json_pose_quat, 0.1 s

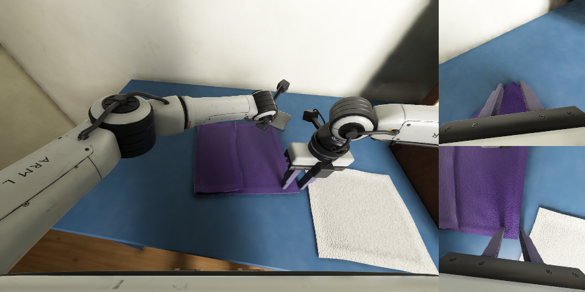R 367 -219 18, 0 5 -100, 0 -100 -5, 42. L 623 -204 21, 54 -39 -75, -58 -81 0, 46. Base. Head 0 52. Camera 145 0 478, 62 0 -78, 0 -100 0
{"right": {"position": [0.367, -0.219, 0.018], "rotation": [0.023, -1.000, 0.001, 0.001], "gripper": 0.042}, "left": {"position": [0.623, -0.204, 0.021], "rotation": [0.108, 0.890, -0.285, 0.340], "gripper": 0.046}, "base": [0.000, 0.000, 0.000], "head": [0.001, 0.900]}

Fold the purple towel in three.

{"right": {"position": [0.367, -0.219, 0.015]}, "left": {"position": [0.623, -0.204, 0.017]}}
